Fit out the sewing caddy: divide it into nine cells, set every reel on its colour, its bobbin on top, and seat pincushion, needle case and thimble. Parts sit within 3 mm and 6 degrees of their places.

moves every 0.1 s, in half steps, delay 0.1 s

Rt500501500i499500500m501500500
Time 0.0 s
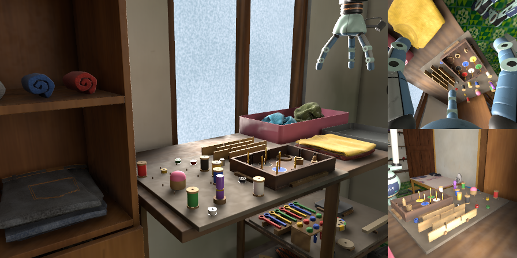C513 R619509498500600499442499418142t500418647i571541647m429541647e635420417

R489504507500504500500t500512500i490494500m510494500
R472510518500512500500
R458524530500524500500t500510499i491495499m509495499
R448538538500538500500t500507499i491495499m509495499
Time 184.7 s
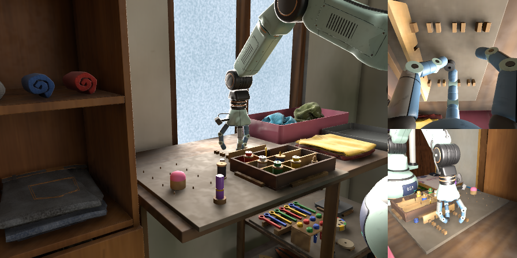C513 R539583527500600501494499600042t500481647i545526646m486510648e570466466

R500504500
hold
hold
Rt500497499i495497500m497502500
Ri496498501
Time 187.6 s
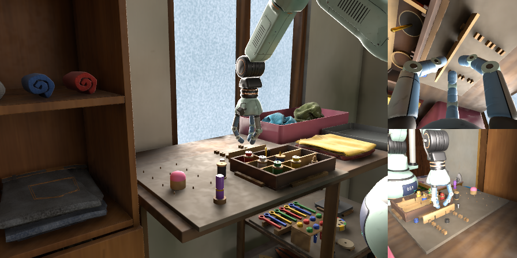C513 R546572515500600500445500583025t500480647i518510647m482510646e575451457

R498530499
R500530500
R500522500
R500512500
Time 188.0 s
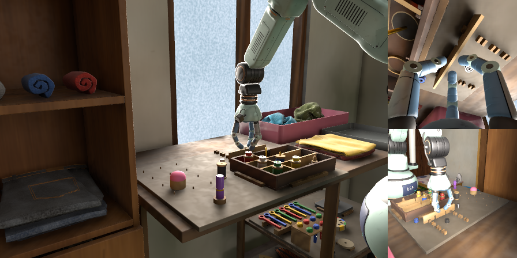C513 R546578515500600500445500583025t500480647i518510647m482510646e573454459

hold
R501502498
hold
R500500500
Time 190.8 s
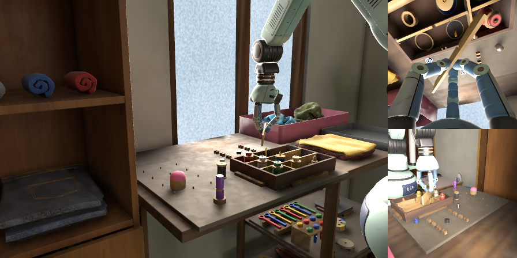C513 R560559500500600500401500512000t500489646i506504645m496504645e584435443

R549494448499424497500
R552506443499424497500
R551522445498428499500
R536536461498448499500
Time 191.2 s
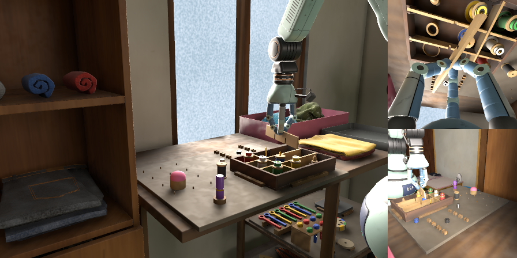C513 R571560488500600500410500456000t500489646i506504645m496504645e589430437

R519542481500470500500
R507530493
hold
hold
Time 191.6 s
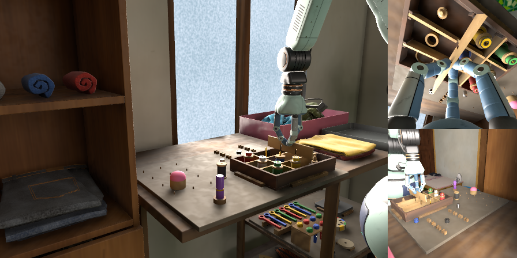C513 R573566485500600500417500445000t500489646i506504645m496504645e588431439

hold
R500502500499500497500
R500508500497500493500
R499510497497500493500
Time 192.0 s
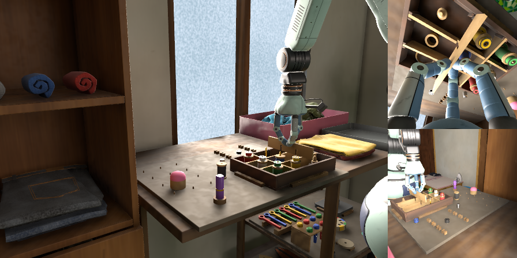C513 R574567485501600499417501445000t500489646i506504645m496504645e588431439

R499510497496500495500
R501512498
R499510502
R498506503
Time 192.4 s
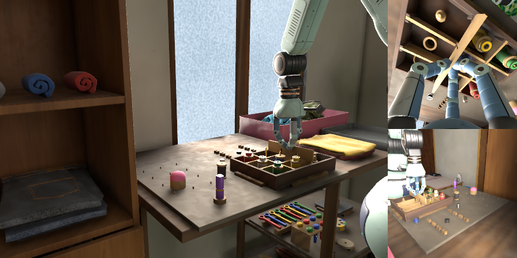C513 R574569485504600497417502445000t500489646i506504645m496504645e586433442

R497504505
R498504503503500502500
R500504500505500503500
R501502498
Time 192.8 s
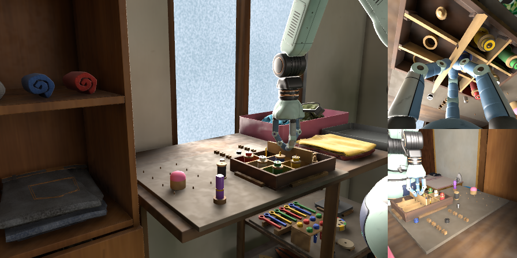C513 R573570485503600499417502445000t500489646i506504645m496504645e586434442

R501502498
R501506498
R501510498502500501500
R501510498
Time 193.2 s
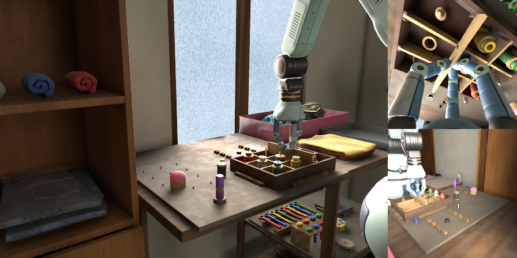C513 R573571485503600500417502445000t500489646i506504645m496504645e586434442

R501510498
R500510500
R500512500
R500512500
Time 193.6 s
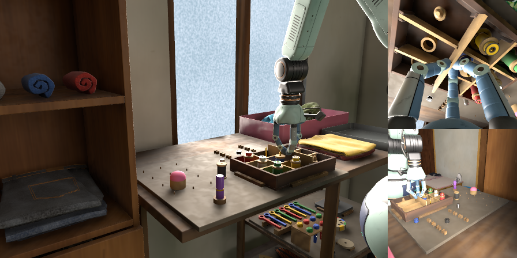C513 R573573485502600500417502445000t500489646i506504645m496504645e585435444

R500510500
R500510500
R500510500
R500510500
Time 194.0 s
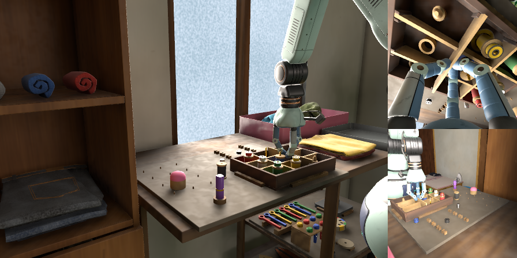C513 R573576485502600500417502445000t500489646i506504645m496504645e584436446

R500510500
R500510500
R500510500
hold
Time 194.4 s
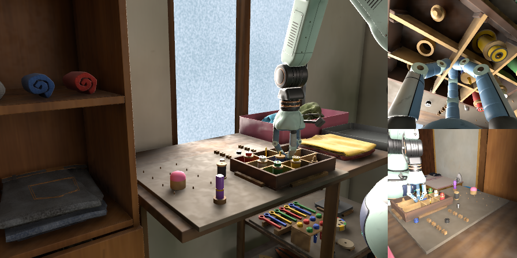C513 R573578485502600500417502445000t500489646i506504645m496504645e584438447

hold
R500500500
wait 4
Rt500514492i483490488m517489487
Rt500501499i498499499m502499499
Rt500498500i502501500m498501500
Rt500497500i503502500m497502500
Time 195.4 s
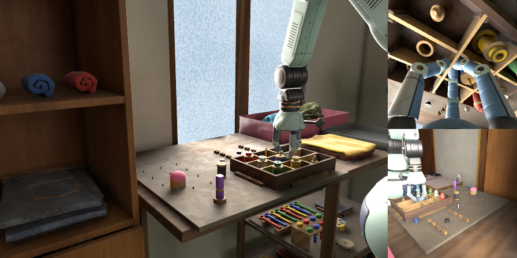C513 R573578485502600500417502445001t500488646i506505645m495505646e583438447

Rt500494500i506503500m492504500
Rt500493500i506503500m492504500
Rt500496500i506503501m492503501
Rt500499500i506502501
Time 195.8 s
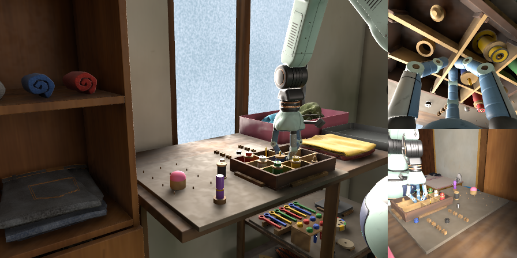C513 R573578485502600500417502445014t500482646i511507645m489508646e583438447

R498488499t500501500i506502502m495501501
R497464498i507502502m494501501
R479442492i503501501m497500501
R445430482i500500501m500500501
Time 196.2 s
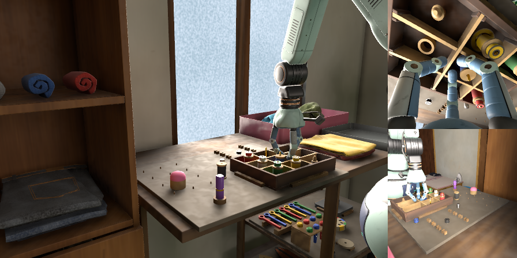C513 R573575485502600500417502445021t500481646i516509646m484509646e584436445

R413442474499500502500i499500500m501500500
R392466468
R383486465499500502500
R380500463i499500500
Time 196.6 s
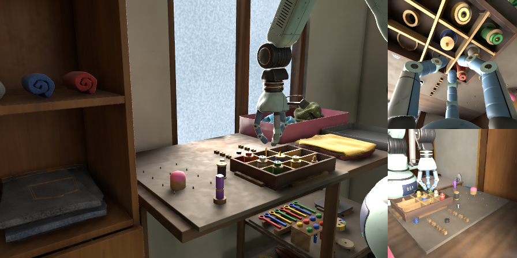C513 R556563480502600500417502445022t500481646i517509647m484509647e582431434

R381510464500500504500
R383516465
R401524469
R431534478
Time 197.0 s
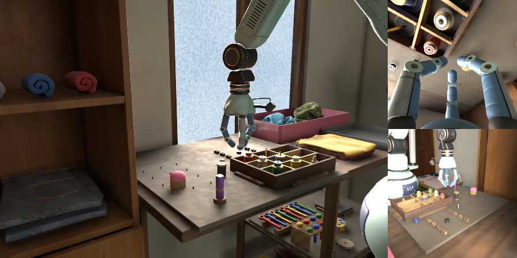C513 R530564472501600501417501445021t500481646i516509647m484509646e570435433

R462532488498500503500
R486516496
hold
hold
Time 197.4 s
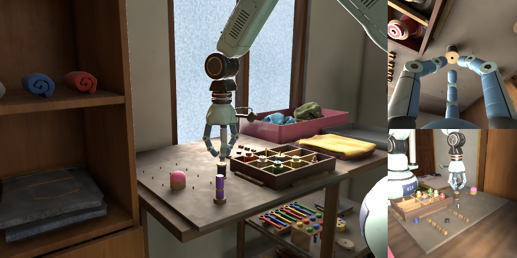C513 R520569469500600500417500445021t500481646i516509647m484509646e564440434

R503510499t500495500i505502500m495503500
R503520499t500491500i508505500m492505500
R502526501i508504500
R500526500502498501500
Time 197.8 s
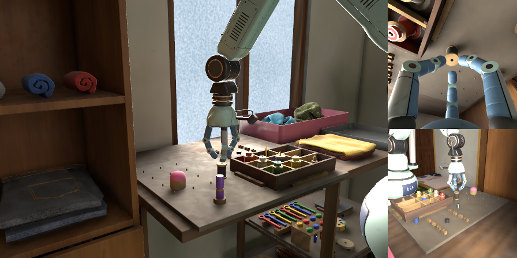C513 R520572468500600500417500445029t500477646i519511647m480511646e563441434

R500524500
R500518500500500500500
R500510500
R500504500
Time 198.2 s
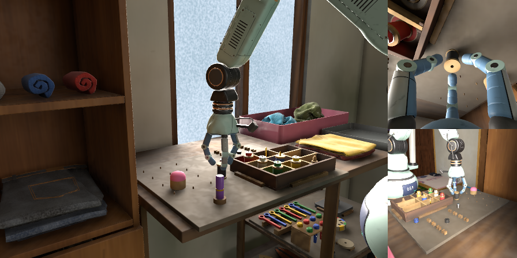C513 R520577469500600500417500444039t500473646i524514647m476514646e561444436

R500502500
hold
hold
Rt500504500i495497499m504497500
hold
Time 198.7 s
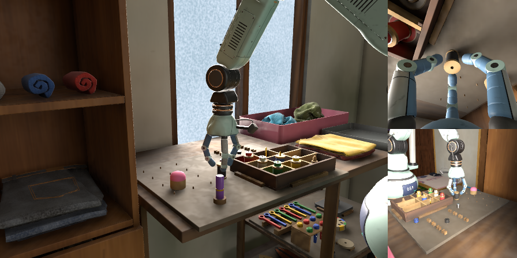C513 R520577469500600500417500444039t500473646i524514647m476514646e560444436

Rt500504500i495498500
Rt500504500i496498500m504498500
Rt500504500i496498500m504498500
Rt500504500i496497500m504498500
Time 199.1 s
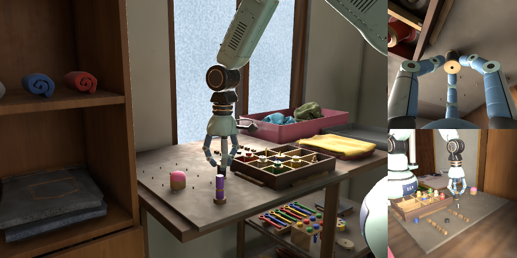C513 R520577469500600500417500444028t500478646i519511647m481511647e560444436

Rt500499500i499500500m501500500
Rt500503498i495497497m506497497
Rt500508496i490494494m511494494
Rt500511496i486492493m514492493
R500496500t500510496m513493494
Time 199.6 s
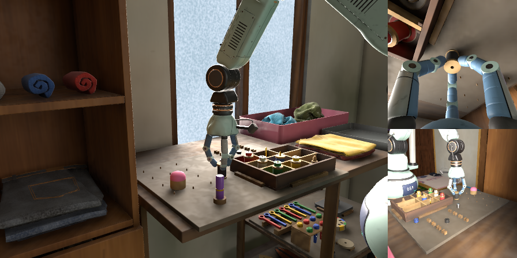C513 R520577469500600500417500444024t500479646i517510646m483510646e560444436

R502478501i487493494m512493494
R507454504
R525434516
R548426530
